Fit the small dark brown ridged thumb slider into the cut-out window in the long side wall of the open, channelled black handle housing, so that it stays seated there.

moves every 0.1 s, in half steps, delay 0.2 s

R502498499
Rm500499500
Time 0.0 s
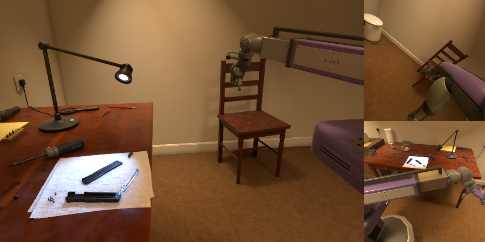C520 R565566558500600500490500599093t515490622i521603619m504605623r487605619l472601598e584518508

Ri498500500m500485501r500493502l500498501
Ri496500500m500461494r500464501l501481507
Ri495500500m501442477r501442485l504457503
Rm502448466r503439464l509440482
Rm502470470r504461461l509451468
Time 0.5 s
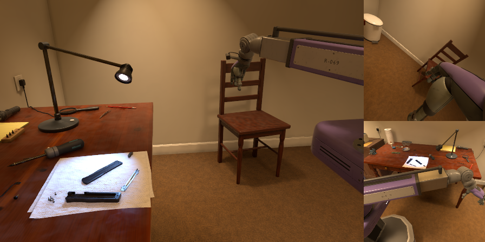C520 R565566558500600500490500599080t515490622i518603619m504567618r487571621l473582605e584518508

Ri499500500m501489483r503483472l507474470
Rm501497493l503492483
Rr500499494
R492498486500498500500t500504500i500497501l501499497
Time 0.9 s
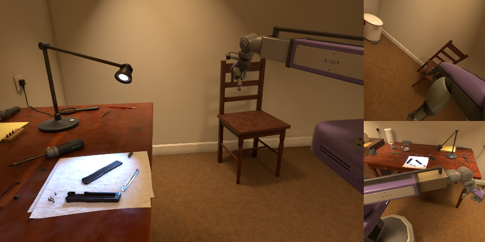C520 R565566558500600500490500599065t515490622i516603619m506537588r491532581l481533573e584518508

R476498467500494500500t500508500i500494502r500500498l501500499
R455498442500490500500t500510500i500491503
R439500423500486500500t500511500i499490503
R428502412500484500500t500511500i499489502
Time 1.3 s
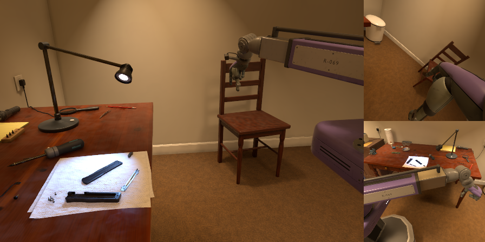C520 R560566552500600500486500599055t515497622i516598620m506536587r491532578l482532571e580518503

R427502411498482501500t500511500i500489502
R427502409498482501500t500510500i500489501
R427502409498482501500t500507500i500490501
R427502409498482501500t500506500i500490500
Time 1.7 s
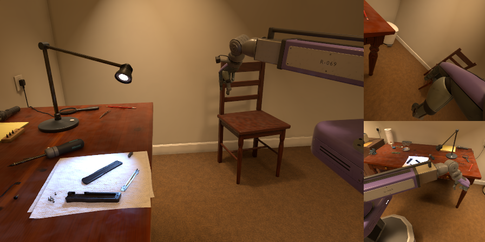C520 R544567533501600500474500597035t515510622i515584623m507536587r491532578l482532571e571518488

R427502411498480501500t500504500i500489500
R427504409498480501500t500505500i500493500
R427504409498480501500t500506500i500493500
R427504411498480501500t500508500i500494500
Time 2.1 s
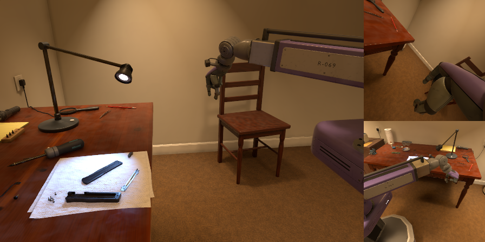C520 R528568515501600500461501592022t515517622i515572623m507536587r491532578l482532571e561519474

R427506411498478501500t500508500
R425506409498476501500t500504500
R426506411499476503500t500505500
R427508411499476503500t500503499i500497500
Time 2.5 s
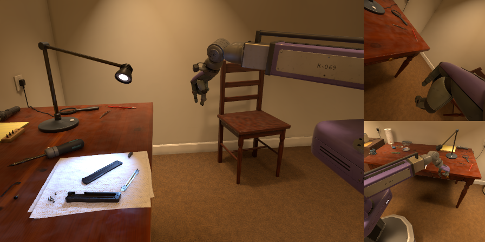C520 R513569496502600499448501585011t515525622i515566623m507536587r491532578l482532571e551520461

R427510411498476501500t500509497i501491498m500499498r500499497l501500498
R427510411498476501500t500501500i499500500m499500500r500500499l501500500
R426510411498474501500t500500501i500503501
R428512412498472501500i499506501m500501501r500500501l500500501
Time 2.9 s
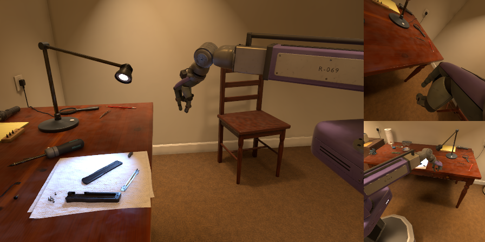C520 R497571478502600500434501575002t515531621i516560622m506536586r491531577l482532569e540522449

R426514413498470501500
R426516413498468501500
R428518412498466501500
R428522412498464501500
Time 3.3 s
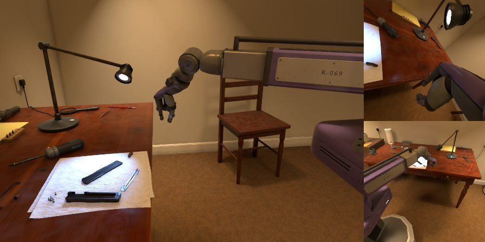C520 R481575460502600499420502560008t515529622i515566623m506537587r491531578l482532570e529524438

R430524416498462501500
R434528421498462501500
R439530428498464501500
R451530442498474501500
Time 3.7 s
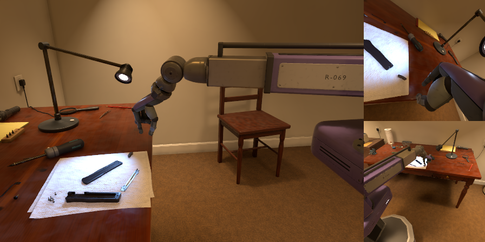C520 R467580442503600500407503537008t515529622i515566623m506537587r491531578l482532570e517529430

R463526457
R480518476
hold
hold
